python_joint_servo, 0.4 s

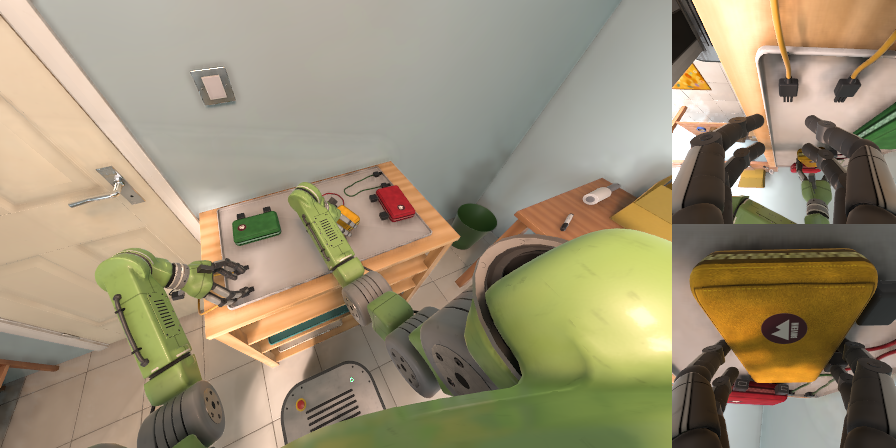R joints -11 10 34 65 10 -123 22, 598 -236 44, 21 -50 -84, 92 40 0, 116, tips 18 -67 148, 18 65 149, -18 65 149, -18 -65 149. L joints 14 -22 68 66 105 -154 -111, 455 138 87, 1 -60 -80, 100 2 0, 45, tips 18 31 146, 18 -30 147, -18 -30 147, -18 30 147. Torso joints 728. Base. Head -22 52. Camera 104 -27 706, 57 -23 -79, -37 -93 0
right.servo_j([-0.185, 0.166, 0.600, 1.138, 0.182, -2.154, 0.384])
right.gripper.move(0.116)
right.move_thumb(0.018, -0.067, 0.148)
right.move_index(0.018, 0.065, 0.149)
right.move_middle(-0.018, 0.065, 0.149)
right.move_ring(-0.018, -0.065, 0.149)
left.servo_j([0.240, -0.382, 1.189, 1.153, 1.834, -2.680, -1.935])
left.gripper.move(0.045)
left.move_thumb(0.018, 0.031, 0.146)
left.move_index(0.018, -0.030, 0.147)
left.move_middle(-0.018, -0.030, 0.147)
left.move_ring(-0.018, 0.030, 0.147)
torso.move(0.728)
base.move(0.000, 0.000, 0.000)
head.move(-0.378, 0.905)

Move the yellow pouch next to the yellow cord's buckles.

right.servo_j([-0.185, 0.164, 0.593, 1.137, 0.174, -2.137, 0.379])
right.gripper.move(0.120)
right.move_thumb(0.018, -0.065, 0.147)
right.move_index(0.018, 0.067, 0.147)
right.move_middle(-0.018, 0.067, 0.147)
right.move_ring(-0.018, -0.067, 0.147)
